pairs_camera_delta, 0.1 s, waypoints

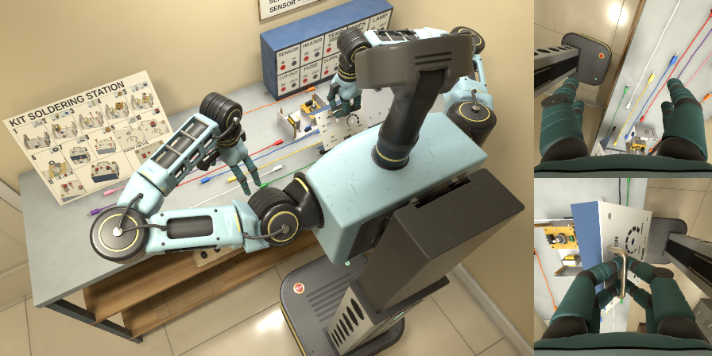R 220 -197 1024, 5 54 84, 51 71 -49, 0, tips 19 -2 130, 19 5 131, -19 4 130, -19 -4 130. L -84 -16 907, 5 54 84, -72 -56 40, 112, tips 19 66 131, 19 -66 131, -19 -66 131, -19 66 131. Base. Camera 963, -5 -54 -84

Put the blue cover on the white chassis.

R: position x=-18 y=+8 z=-6 thumb thumb_x=+0 thumb_y=+15 thumb_z=-8 index index_x=+0 index_y=-24 index_z=-15 middle middle_x=+0 middle_y=-21 middle_z=-13 ring ring_x=+0 ring_y=+20 ring_z=-12 | L: position x=+1 y=+0 z=+0 | base forward=+0 left=+0 turn_left=+0.0
